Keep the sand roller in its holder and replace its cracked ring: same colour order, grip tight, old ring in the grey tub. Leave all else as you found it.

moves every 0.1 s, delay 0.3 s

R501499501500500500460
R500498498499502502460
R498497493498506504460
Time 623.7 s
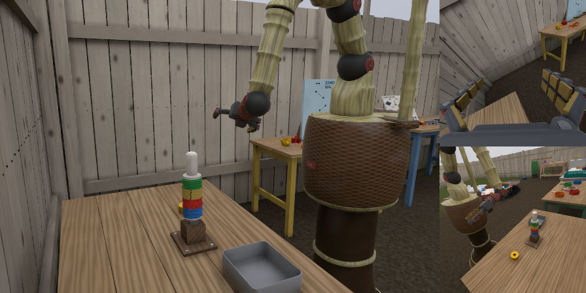C513 R513545555477534591594531512132e564424515

R496496487497511507500
R495495483497514509460
R494495481497515510460
R495495481497515510463
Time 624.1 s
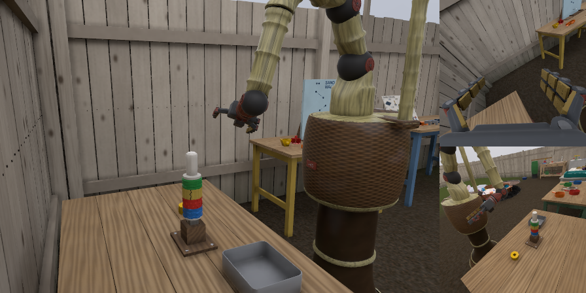C513 R512544552483535592593537503122e563425514

R495495482496516510500
R495494481496516511500
R495494481496515511500
R495495481497515510500
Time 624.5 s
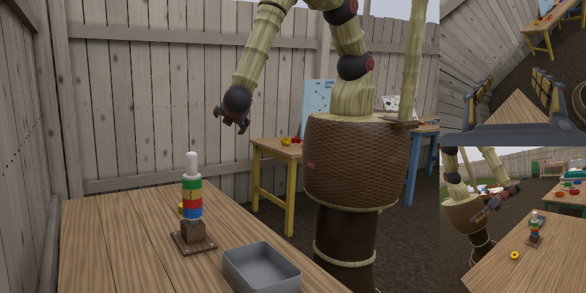C513 R510543543499538592584550480086e560428512

R494495481496516510500
R494496481496516510500
R494494481496515510500
R496495481497515510500
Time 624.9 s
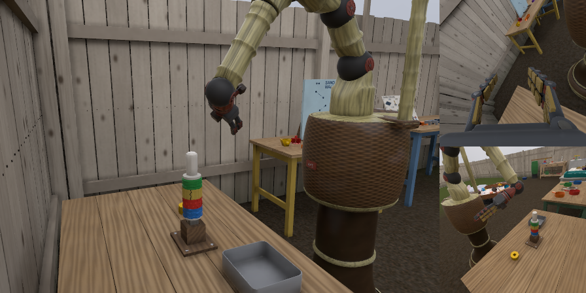C513 R507541534514544589568560459077e556431511

R495494480496515511500
R495496481496515510500
R494494481496516510500
R495495481496516510500
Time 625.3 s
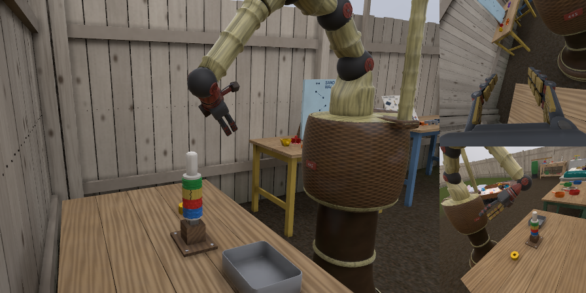C513 R504539525526552582547567443077e554432510

R494495480496515511500
R494495480497515510500
R495495481496516510500
R494496481496516510500
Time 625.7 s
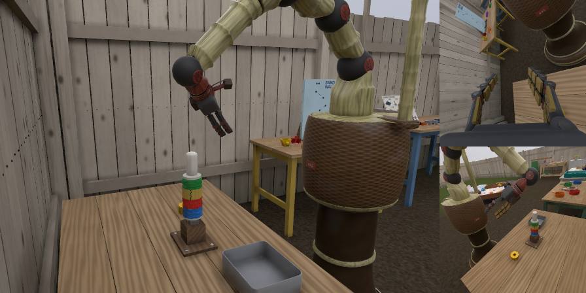C513 R502538515535561571522569431077e552433511

R494494481496515511500
R495495480496515511500
R494494480496516510500
R494494480496516510500
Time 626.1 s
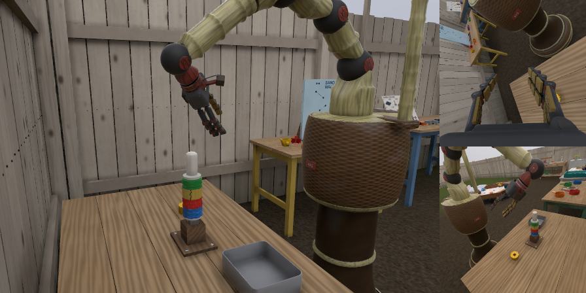C513 R499536507540569561498567426077e550434511

R494495480496516510500
R494495480496515510500
R494495481496515511500
R494494481496516511500
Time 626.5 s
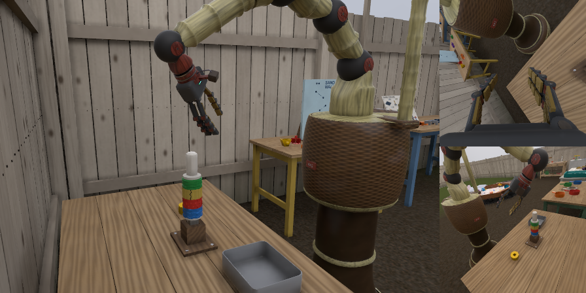C513 R496535498541578547470561426077e550433512

R494494480496516510500
R494495480496515510500
R493495480496515511500
R493495480495515511500
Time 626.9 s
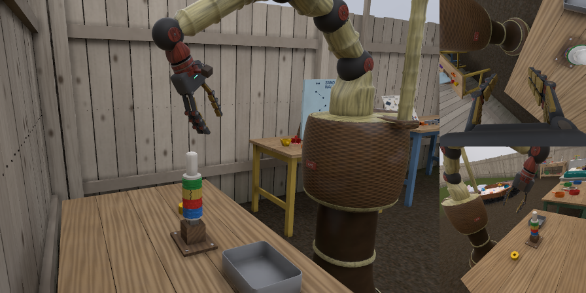C513 R493533487537587532442549435077e552430514

R494496480495516510500
R494496481496516510500
R494498481496515511500
R494499480496515511500
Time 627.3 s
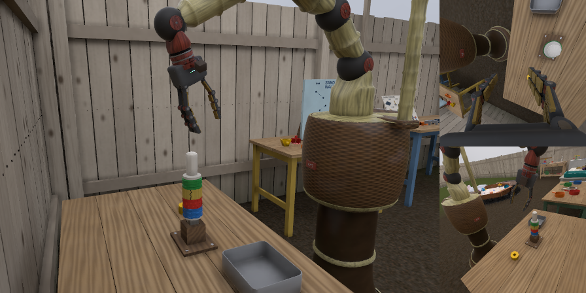C513 R490532478529594519422535448077e554426514

R494499480496515511500
R493501481496515510500
R493502481496516510500
R493504481496516510500
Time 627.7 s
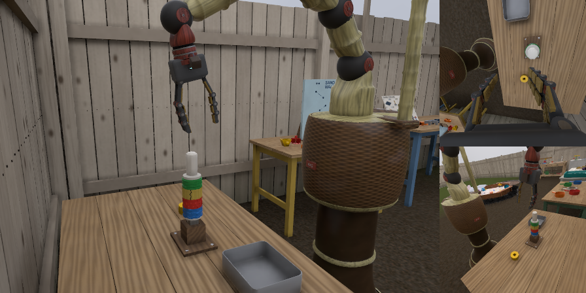C513 R487532470519598510409521464077e557423514

R495502483496513510500
R496501488497509508500
R498499494498506504500
R500499499
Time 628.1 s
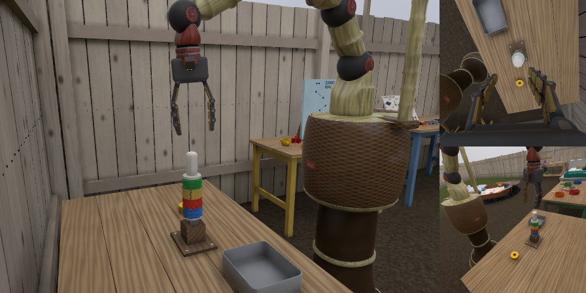C513 R484534461506600503401506486077e560421513

hold
hold
hold
hold
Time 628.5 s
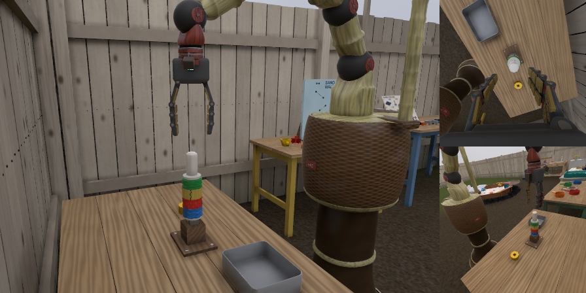C513 R483534458500600500400501493077e562420513

hold
R502497502
R502497503500500501500
hold
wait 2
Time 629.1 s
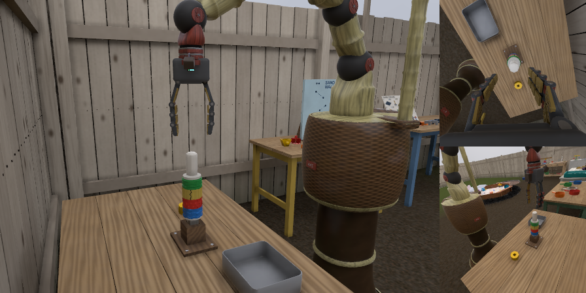C513 R483534458500600500400500493077e563420513

R500509499
R499520497500500499476
R498531497
R497534497
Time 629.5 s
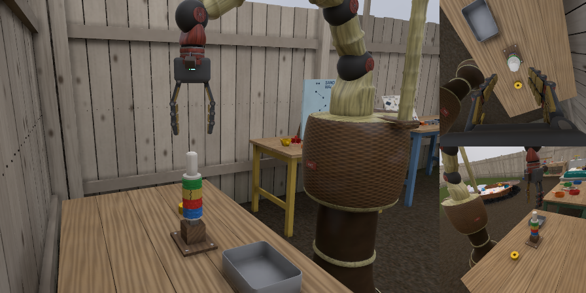C513 R483534459500600500400500493077e563420512

R500534499
R501529500
R502523501
R501518502
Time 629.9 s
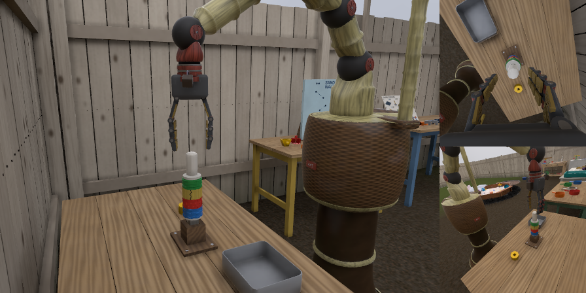C513 R482548457501600501400501493075e558429509

R501509502
hold
hold
R501498501499500500467
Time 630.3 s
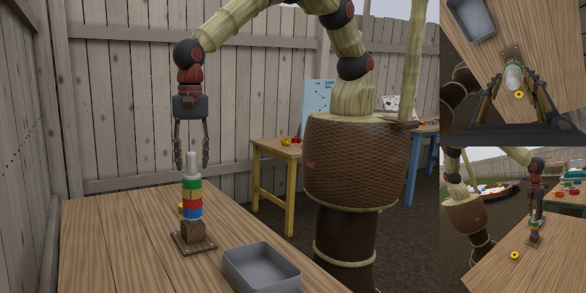C513 R482558457501600500400501493053e556432508

hold
hold
hold
hold
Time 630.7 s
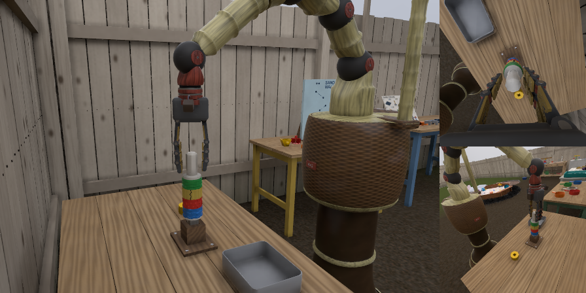C513 R482559457501600500400501493053e556433508

hold
hold
hold
hold
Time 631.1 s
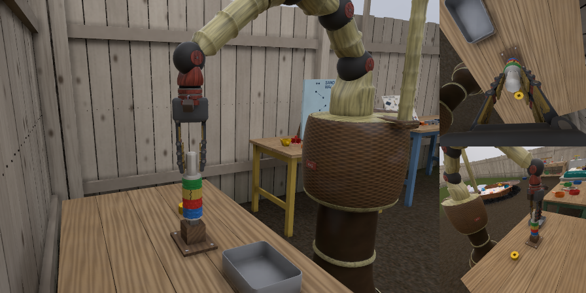C513 R482559457501600500400501493031e556433508

hold
hold
hold
R501498501500477500500
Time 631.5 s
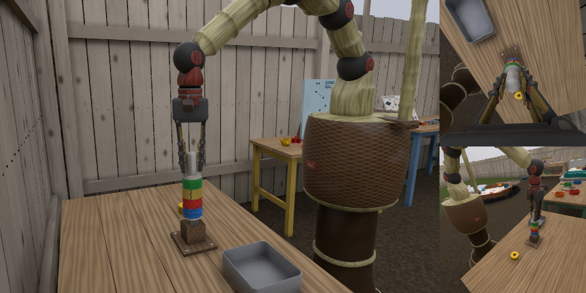C513 R482559457501600500400501493030e556433508

R501498501500454500500
R501498502500444501500
R501498502499444501500
R500498501499444500500
R500498501499444500500
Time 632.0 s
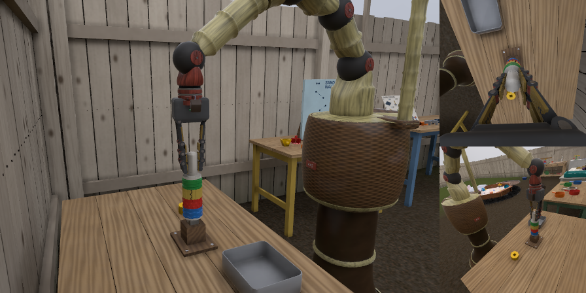C513 R482559456501600500408501461030e556433508

R500498501499444501500
R501498501499444501500
R501498500499444500500
R500498500499444500500
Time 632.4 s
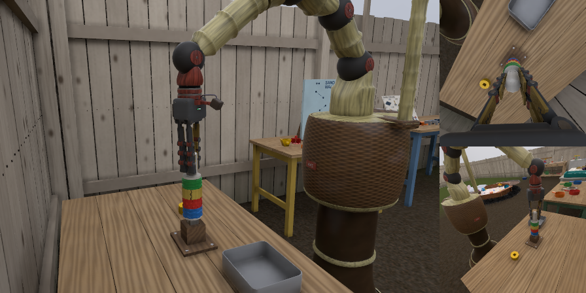C513 R482559457501600501477501403030e556433507

R500498501498443500500
R501498501498443500500
R501498501499444500500
R501498501499444499500
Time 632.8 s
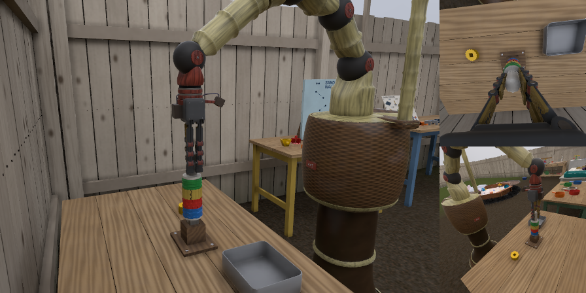C513 R482559457500600501557501418030e556433507

R501498501499444499500
R502498501499444499500
R502498501499444499500
R502498501499444499500
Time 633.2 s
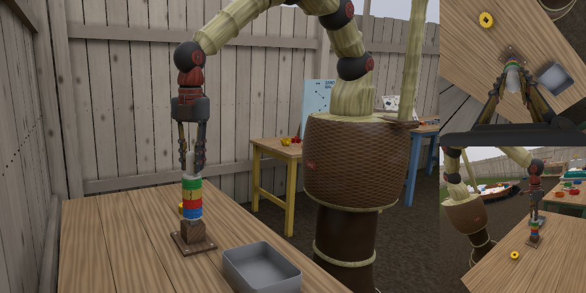C513 R482558457500600501599500487030e556433507

R501498502499444499500
R501498502499444500500
R501498502500444500500
R501498501500444500500
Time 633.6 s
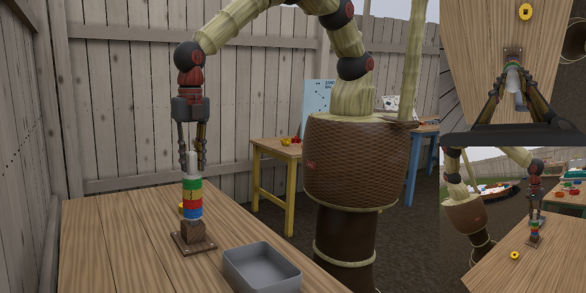C513 R482558456500600500576500565030e556432508

R501498501500444500500
R501498501499447500513
R501498501499466500500
hold
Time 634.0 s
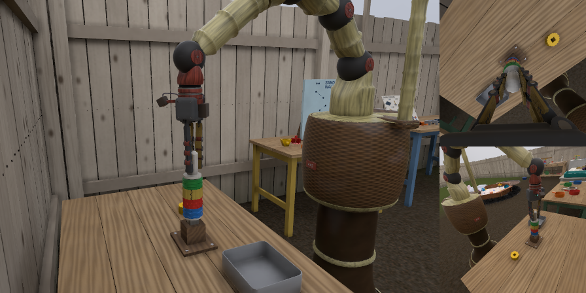C513 R482558457501600500504500600030e556433508

hold
hold
hold
R501498502500504500500
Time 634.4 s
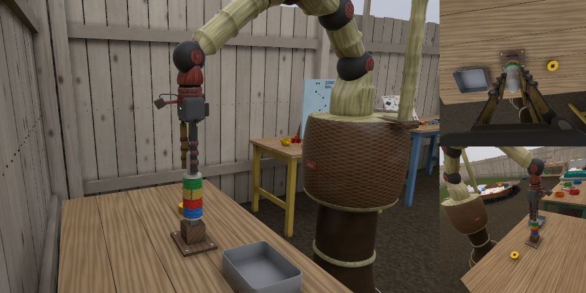C513 R482558456501600500464500593032e556433507

R501498502500522500500
R501498502500542500500
R500498502500552500500
R500498501500554500500
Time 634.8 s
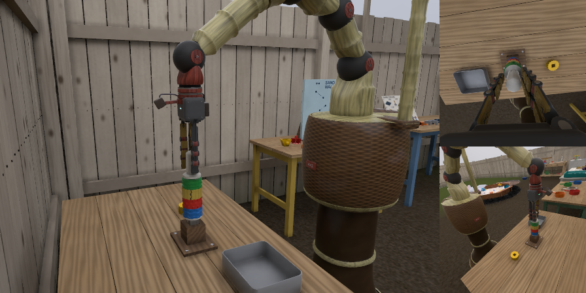C513 R482558456501600500466500594043e556432508

R501498501500555500500
R501498501500555500500
R501498501501554500500
R501498502501554500500
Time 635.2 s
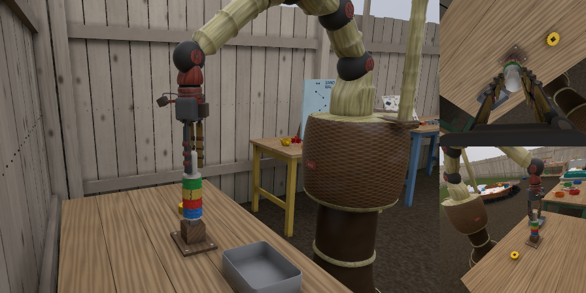C513 R482558457501600500544500590043e556432508

R501499502500554500500
R501498502500554500500
R501498501500554500500
R501498501500555500500
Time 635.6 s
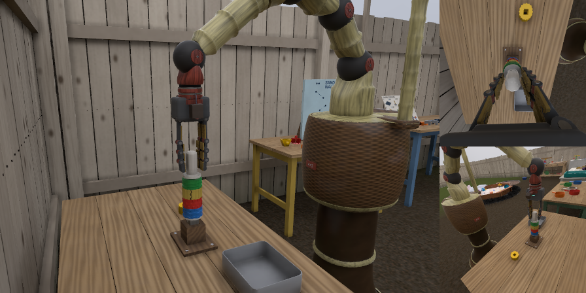C513 R482558457500600500595499530043e556432508

R501499501500555500500
R501498502500554500500
R501498502500554500500
R501498502500554500500
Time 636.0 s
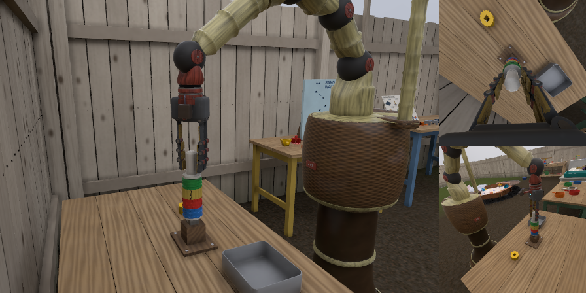C513 R482558457500600500587500451043e556432508

R501498501500554500500
R501498501500554500500
R501498501500554500500
R501498502500554500500
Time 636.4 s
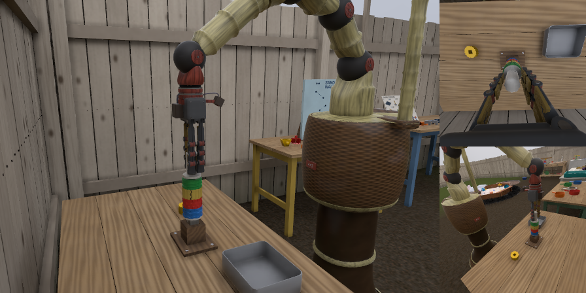C513 R482558457500600500526500403043e556432508

R500498502500555500500
R500498501500555500500
R501498501500554500500
R501498501500550500500
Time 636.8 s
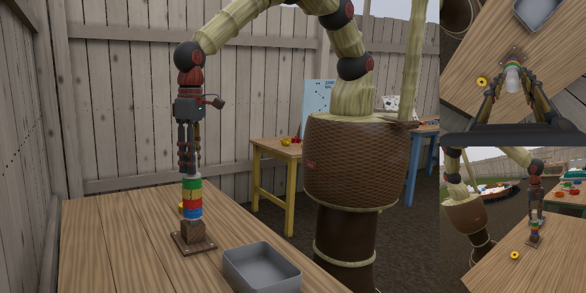C513 R482558457500600500457500410043e556432508

R501498501500532500500
hold
hold
R501497502499500501476
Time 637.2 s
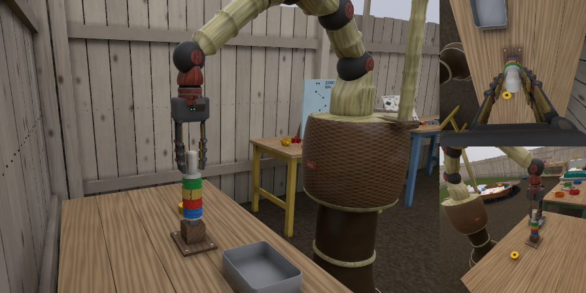C513 R482558457501600500404501473043e556433507

hold
R501498502500500500500
hold
hold
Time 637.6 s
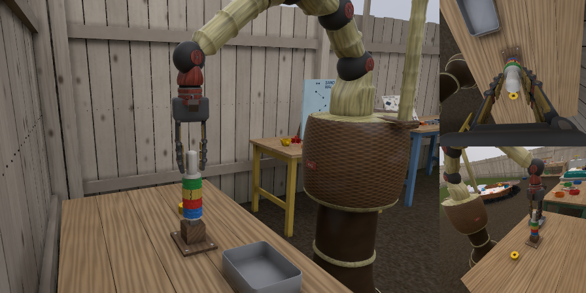C513 R482558457500600500403500477043e556432508

hold
hold
hold
hold
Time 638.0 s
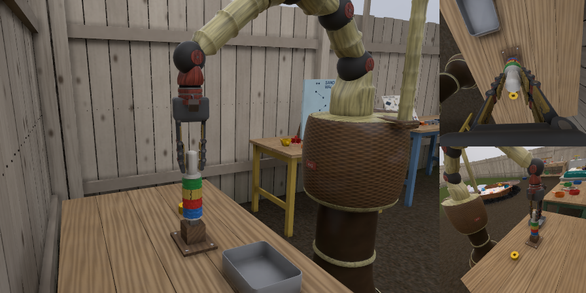C513 R482559457501600500403501477034e556432508

hold
R501497501500496500500
R501497501500477500500
R501497501500457500500
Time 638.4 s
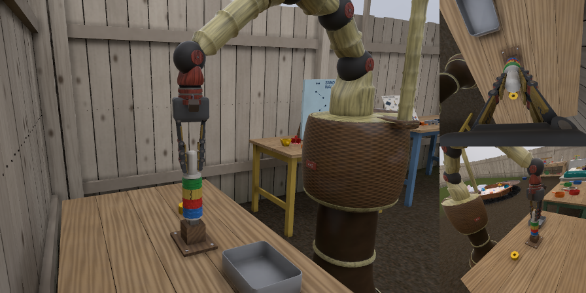C513 R482559457500600500403500477030e556432508

R501497501499448500500
R500497501499446500500
R500497501499446500500
R500497501499446500500
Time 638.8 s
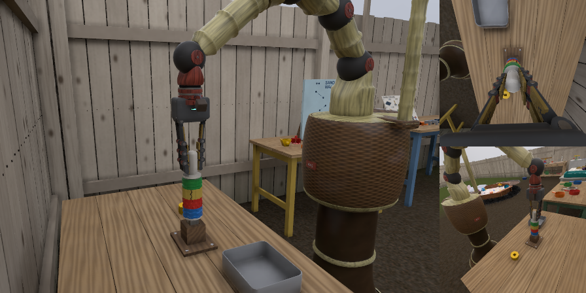C513 R482558457501600500415501447030e556432507

R501497501499446500500
R501497501499446500500
R501497501499446500500
R501497501499445500500
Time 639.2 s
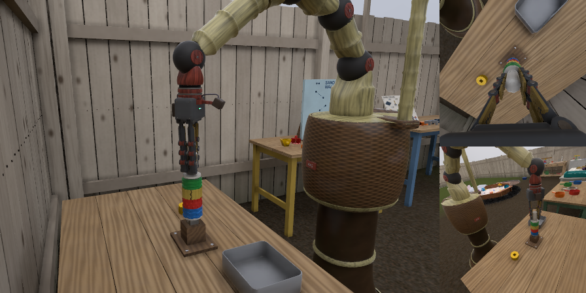C513 R482558457501600501489501401030e556432507

R501497501499445500500
R501497501499446499500
R501497501499446499500
R501497501498446499500
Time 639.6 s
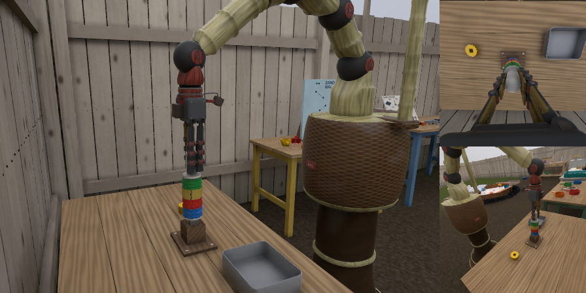C513 R482558457500600501564501424030e556432507

R501497501498446499500
R501497501499445499500
R501497501499445499500
R502497501499446500500
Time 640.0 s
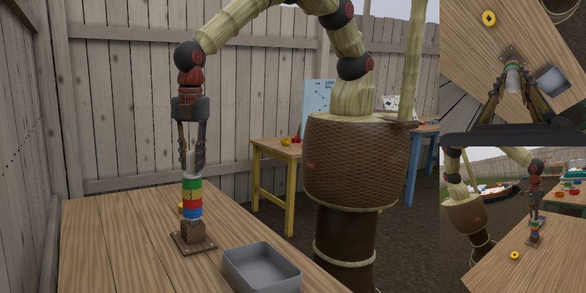C513 R482558457500600501599500483030e556432507

R502497502499446500500
R501497502499446500500
R501497501500446499500
R501497501500445500500
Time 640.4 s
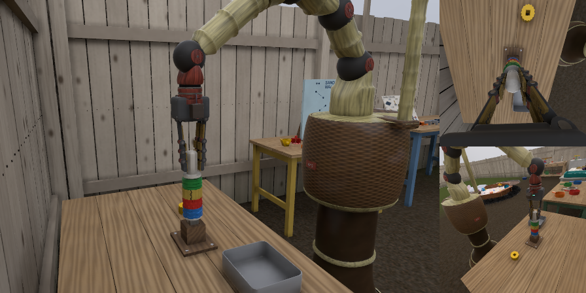C513 R482558456500600500580500560030e556432508

R501497501500445500500
R501497502499449500500
R501497502499468500500
hold
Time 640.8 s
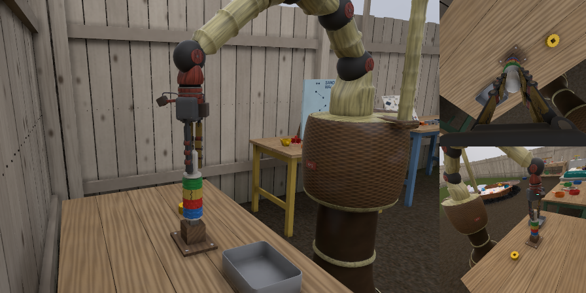C513 R482558456500600500502500600030e556432508

R501497501500498500500
hold
R501497501500500500513
hold
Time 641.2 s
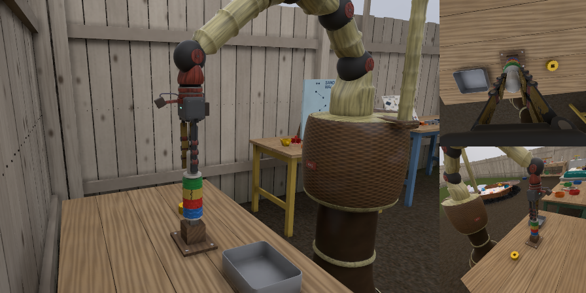C513 R482558457500600500464500593030e556432508

hold
hold
hold
hold
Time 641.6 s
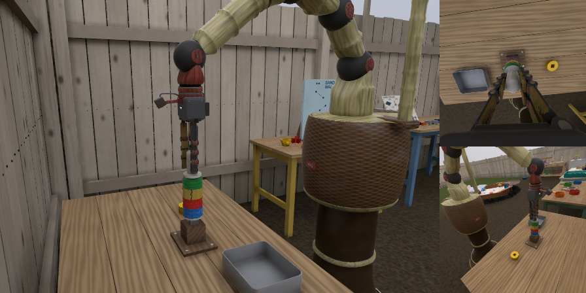C513 R482558456500600500464500593031e556432508

R500499501500504500500
R501499501500523500500
R501498502500542500500
R501498502500552500500
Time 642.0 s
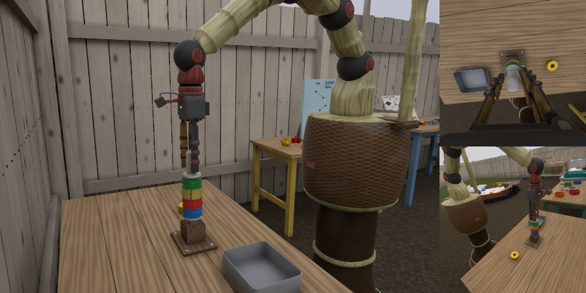C513 R482558457500600500464500593043e556432508

R501498502500554500500
R501498501500554500500
R500498501500554500500
R500498501500555500500
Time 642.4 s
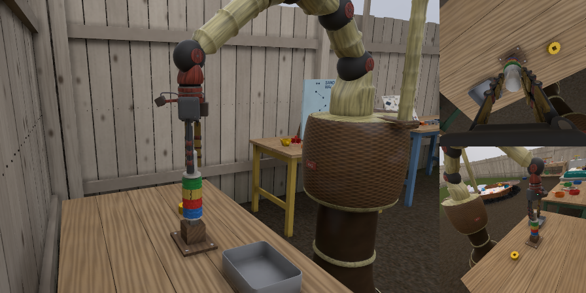C513 R482558457501600500525500597043e556432508

R501498502500555500500
R501498501500554500500
R501498501500554500500
R501498501500554500500
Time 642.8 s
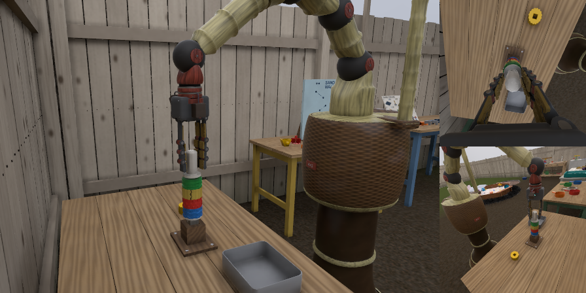C513 R482558457501600500582499557043e556432508

R501498502500554500500
R501498502500554500500
R501498502500554500500
R501498501500554500500
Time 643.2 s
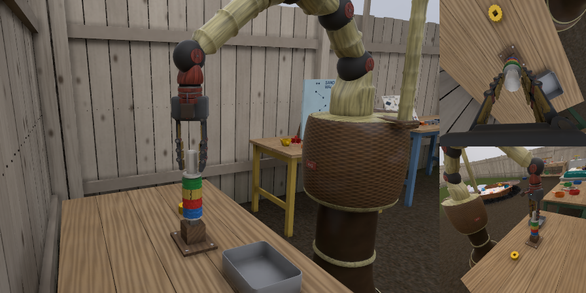C513 R482558456500600500595499470043e556432508

R501498501500555499500
R501498502500555499500
R501498502500554500500
R501498501500554500500
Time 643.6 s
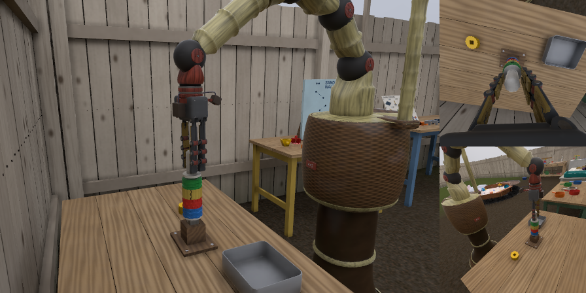C513 R482558456500600500545500411043e556432508

R501498501500554500500
R501498502500554500500
R501498502500554500500
R501498501500554500500
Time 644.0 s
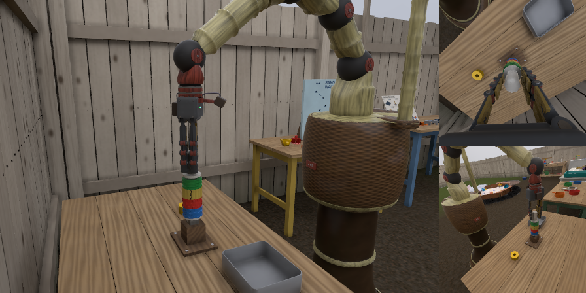C513 R482558456501600500466500406043e556432508

R501498501500551500500
R501498501500532500500
R500498501500512500500
hold
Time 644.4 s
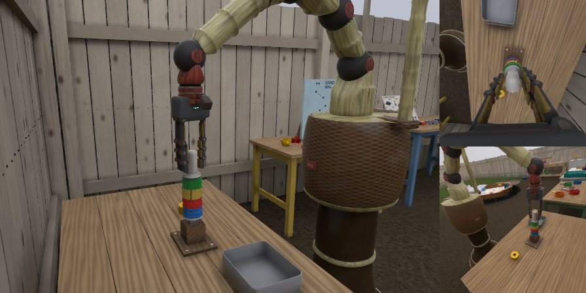C513 R482558457500600500413500450043e556432508

R501498502500500500476
hold
hold
hold
